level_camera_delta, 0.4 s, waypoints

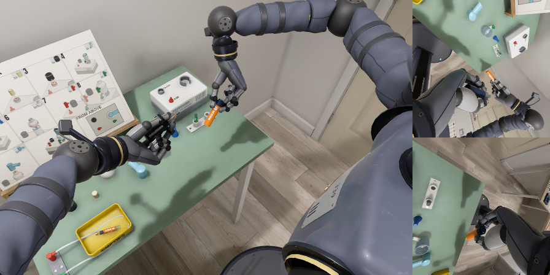R 37 575 551, -45 73 -51, 83 55 6, 11, tips 15 33 124, 24 60 126, 6 58 125, -10 42 56, -22 42 51. L -86 482 411, 68 -12 72, -10 -99 -7, 12, tips 15 -32 125, 23 -60 125, 6 -58 125, -10 -43 56, -22 -42 51. Base. Camera 786, 1 80 60, 100 -1 0

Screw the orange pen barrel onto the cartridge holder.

R492451491515452564489t503520493i497488496m500492496r500500500l501500500 L500500500500500500488t501485496i498508497m499508496r500500500l500500500 B500500500
